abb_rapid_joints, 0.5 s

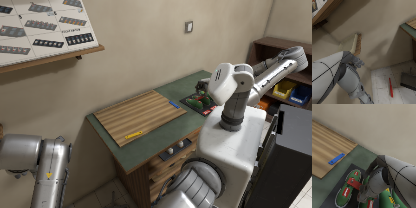R joints 73 140 -110 138 52 -20 63, 349 -579 91, 12 13 -98, 93 -35 6, 11, tips 17 32 122, 18 70 124, 7 48 71, -11 45 63. L joints 28 79 8 129 78 -97 44, 520 429 250, 0 0 -100, -100 0 0, 104, tips 9 10 133, 25 -112 135, 7 -113 135, -11 -113 131. Torso joints 588. Base. Camera -2 511 761, 46 -69 -56, -84 -54 -3
T_ROB_R: MoveAbsJ [73.0,140.3,-109.7,138.2,52.4,-20.1,62.7], vmax, fine, tool0;
T_ROB_R: g_MoveTo 11.0;
T_ROB_R: Set_thumb [16.5,31.5,122.3];
T_ROB_R: Set_index [17.8,69.7,124.2];
T_ROB_R: Set_middle [7.3,47.7,71.3];
T_ROB_R: Set_ring [-10.8,45.0,63.2];
T_ROB_L: MoveAbsJ [28.0,79.3,8.1,129.1,77.9,-97.1,44.2], vmax, fine, tool0;
T_ROB_L: g_MoveTo 103.7;
T_ROB_L: Set_thumb [8.8,9.9,133.1];
T_ROB_L: Set_index [24.9,-112.5,134.8];
T_ROB_L: Set_middle [6.5,-112.6,135.3];
T_ROB_L: Set_ring [-11.4,-113.3,131.3];
Set_torso [587.8];
Set_base [0.0,0.0,0.0];

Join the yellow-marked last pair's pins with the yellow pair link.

T_ROB_R: MoveAbsJ [62.3,121.9,-81.9,132.4,99.7,-22.9,9.6], vmax, fine, tool0;
T_ROB_R: g_MoveTo 18.6;
T_ROB_R: Set_thumb [15.8,26.2,122.3];
T_ROB_R: Set_index [17.5,75.1,123.2];
T_ROB_R: Set_middle [6.3,47.8,79.3];
T_ROB_R: Set_ring [-10.8,44.0,70.2];
T_ROB_L: MoveAbsJ [28.1,79.4,8.2,129.1,78.1,-97.1,44.3], vmax, fine, tool0;
Set_base [0.0,0.1,0.0];
